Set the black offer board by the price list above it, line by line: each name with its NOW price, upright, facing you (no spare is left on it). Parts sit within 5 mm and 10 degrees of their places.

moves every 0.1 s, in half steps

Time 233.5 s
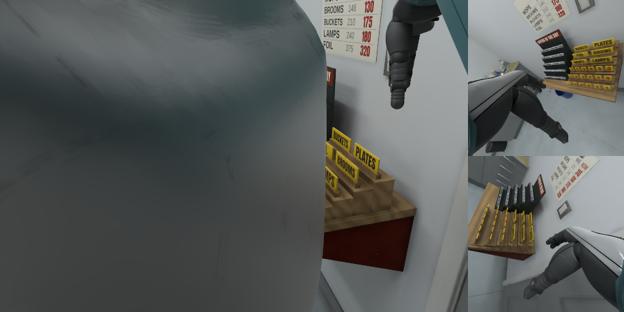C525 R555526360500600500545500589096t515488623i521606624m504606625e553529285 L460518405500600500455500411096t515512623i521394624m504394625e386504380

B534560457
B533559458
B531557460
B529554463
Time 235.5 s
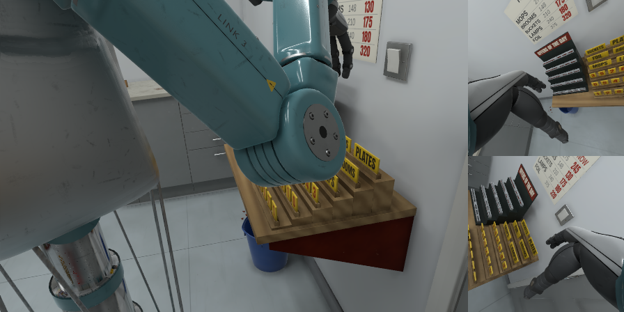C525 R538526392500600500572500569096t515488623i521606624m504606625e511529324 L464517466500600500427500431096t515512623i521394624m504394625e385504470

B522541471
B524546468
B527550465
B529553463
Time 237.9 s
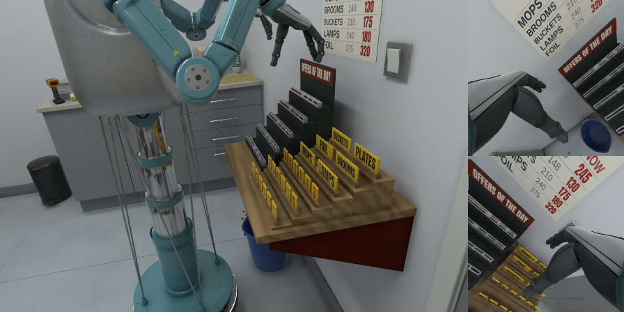C525 R537527456500600500599500516096t515488623i521606624m504606625e476529416 L517518559500600500401500484096t515512623i521394624m504394625e456504607

hold
hold
hold
hold
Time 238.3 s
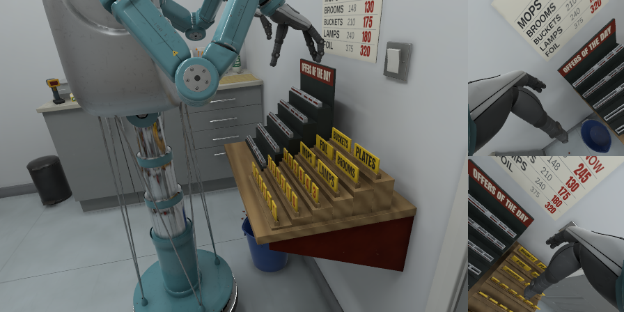C525 R537526455500600500599500516096t515488623i521606624m504606625e476529415 L517518558500600500401500484096t515512623i521394624m504394625e455504607

hold
hold
hold
hold
hold
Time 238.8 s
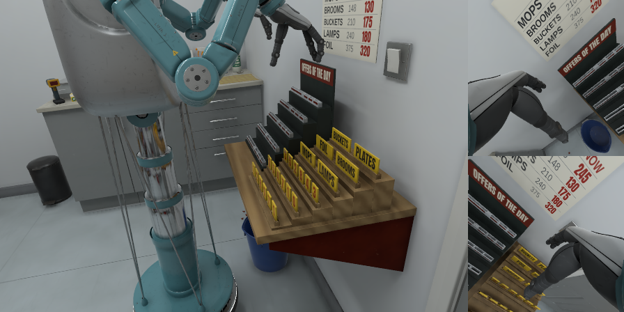C525 R537526455500600500599500516096t515488623i521606624m504606625e476529416 L517518558500600500401500484096t515512623i521394624m504394625e456504607

hold
Ri499500500m500495500
Ri497500500m500471496
Ri495500500m501447477
Rm502449460
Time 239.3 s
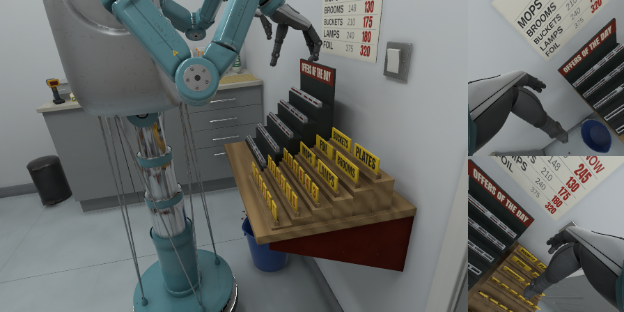C525 R537526455500600500599500516086t515488623i518605624m505573619e476529416 L517518558500600500401500484096t515512623i521394624m504394625e456504607

Ri497500500m502471456
Rm501490473
Rm500499490
Rm500499497
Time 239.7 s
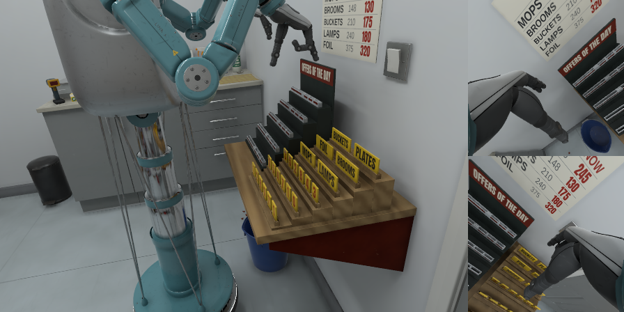C525 R537526455500600500599500516072t515488623i515605624m506544576e476529416 L517518558500600500401500484096t515512623i521394624m504394625e456504607

Rt500502501i500494502 L500500503
R501504499t500507501i500488501 L498500516
R503510497t500512501i500486501 L495500530
R503516497t500513501i500489500 L494500534
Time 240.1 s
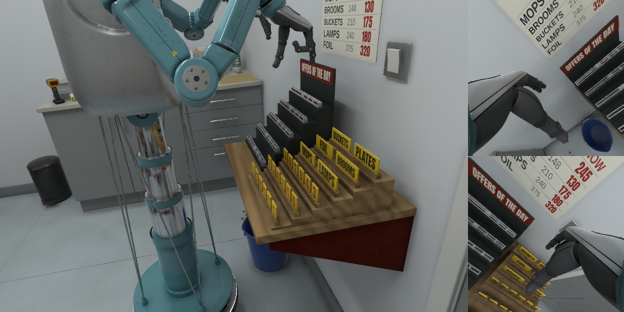C525 R537528455500600500599500516056t515496624i515591626m506543575e475529415 L516518562500600500401500484096t515512623i521394624m504394625e453503609

R504522496i500490500 L495500530
R507532496500502497500i500489500 L495500518
R509538495t500503498i500489499 L498500507
R507546493502502496500t500508499i500489500
